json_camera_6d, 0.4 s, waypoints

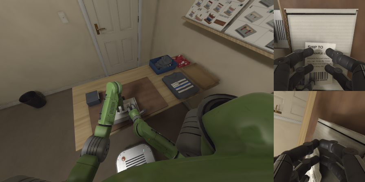R -43 134 757, -28 -37 89, 49 74 46, 0, tips 19 -6 146, 18 7 146, -18 6 146, -18 -7 146. L -136 132 742, -1 59 81, -31 -77 56, 22, tips 19 19 146, 18 -19 147, -18 -19 147, -18 19 147. Base. Camera 1593, 0 -59 -81
{"right": {"position": [-0.043, 0.134, 0.757], "rotation": [0.827, -0.562, 0.028, 0.488, 0.740, 0.463], "gripper": 0.000, "thumb": [0.019, -0.006, 0.146], "index": [0.018, 0.007, 0.146], "middle": [-0.018, 0.006, 0.146], "ring": [-0.018, -0.007, 0.146]}, "left": {"position": [-0.136, 0.132, 0.742], "rotation": [-0.950, 0.248, -0.188, -0.311, -0.767, 0.562], "gripper": 0.022, "thumb": [0.019, 0.019, 0.146], "index": [0.018, -0.019, 0.147], "middle": [-0.018, -0.019, 0.147], "ring": [-0.018, 0.019, 0.147]}, "base": [0.000, 0.000, 0.000]}

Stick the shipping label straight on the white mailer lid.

{"right": {"position": [-0.044, 0.134, 0.758], "rotation": [0.827, -0.562, 0.029, 0.487, 0.741, 0.462], "gripper": 0.000, "thumb": [0.019, -0.004, 0.145], "index": [0.018, 0.004, 0.145], "middle": [-0.018, 0.003, 0.145], "ring": [-0.018, -0.003, 0.145]}, "left": {"position": [-0.137, 0.132, 0.742], "rotation": [-0.951, 0.250, -0.185, -0.311, -0.767, 0.562], "gripper": 0.022, "thumb": [0.019, 0.019, 0.146], "index": [0.018, -0.020, 0.147], "middle": [-0.018, -0.019, 0.147], "ring": [-0.018, 0.020, 0.147]}, "base": [0.000, 0.000, 0.000]}
